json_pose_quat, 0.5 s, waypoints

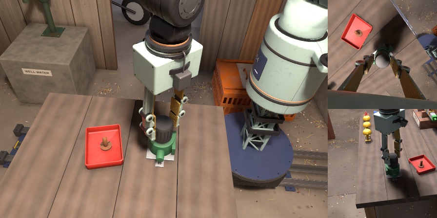R 528 513 105, 0 0 -100, -75 -66 0, 66. Camera 521 946 620, 1 -69 -73, -100 -7 5
{"arm": {"position": [0.528, 0.513, 0.105], "rotation": [0.001, 0.910, -0.414, -0.001], "gripper": 0.066}}

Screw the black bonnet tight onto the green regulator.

{"arm": {"rotation": [0.001, 0.913, -0.408, -0.001], "gripper": 0.043}}
